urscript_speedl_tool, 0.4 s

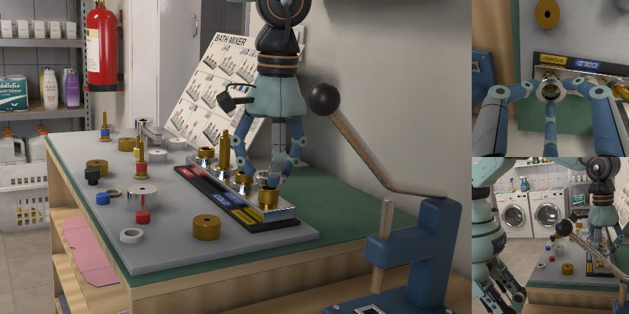R 65 235 727, 0 100 1, -10 -1 99, 45, tips 0 -29 146, 27 16 146, -26 16 146. Base. Camera 325, 1 28 96, 100 -5 0

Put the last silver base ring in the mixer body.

speedl(in_tool([0.000, -0.003, 0.011, 0.00, 0.00, 0.00]), a=5)
rq_move(200)
set_thumb([0.000, 0.000, 0.000])
set_index([0.000, 0.000, 0.000])
set_middle([0.000, 0.000, 0.000])
set_base([0.000, 0.000, 0.000])
